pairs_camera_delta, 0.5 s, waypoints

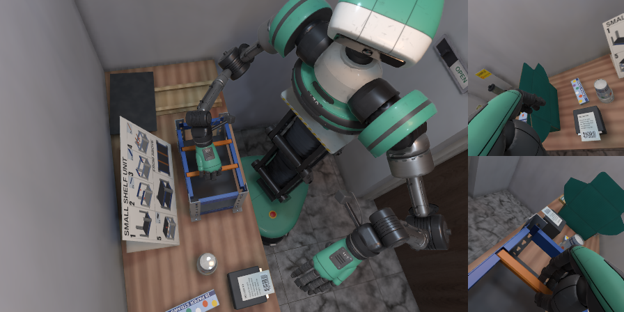R -74 51 1107, -9 42 91, 36 86 -36, 11, tips 14 32 125, 22 58 125, 4 57 125, -12 54 122, -28 54 109. L 198 264 778, -10 40 91, 80 -50 31, 96, tips 15 12 123, 21 -106 124, 4 -106 125, -13 -107 122, -28 -104 102. Base. Camera 1228, 10 -40 -91

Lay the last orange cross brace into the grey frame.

R: position x=+0 y=+0 z=-2 grip=+4 thumb thumb_x=+0 thumb_y=-1 thumb_z=+0 index index_x=+0 index_y=+2 index_z=+0 middle middle_x=+0 middle_y=+2 middle_z=+0 ring ring_x=+0 ring_y=+2 ring_z=+0 little little_x=+0 little_y=+2 little_z=+0 | L: position x=+0 y=+0 z=+0 | base forward=+0 left=+0 turn_left=+0.0
